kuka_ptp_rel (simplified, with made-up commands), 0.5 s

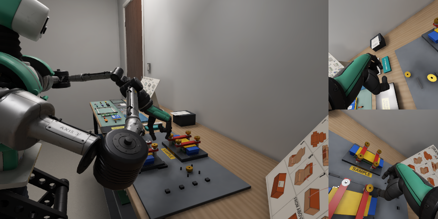R joints 67 29 -62 114 31 -104 75, 496 -49 120, 1 1 -100, 98 -19 1, 20, tips 15 22 124, 15 72 125, 7 43 74, -10 41 66, -21 39 59. L joints 78 76 -67 116 59 -71 53, 519 319 148, 2 0 -100, -98 -18 -2, 13, tips 17 -28 106, 17 -67 107, 6 -44 74, -10 -40 66, -21 -39 59. Torso joints 251. Base. Camera 212 -714 400, 40 89 -23, 91 -41 1

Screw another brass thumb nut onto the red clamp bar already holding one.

R: PTP_REL {A1 -2.60, A2 8.03, A3 0.65, A4 -7.01, A5 -1.52, A6 9.71, A7 -2.50}
R: GRIP(20.8)
L: PTP_REL {A1 -0.05, A2 0.09, A3 -0.01, A4 -0.02, A5 0.04, A6 0.12, A7 -0.05}
L: GRIP(13.1)
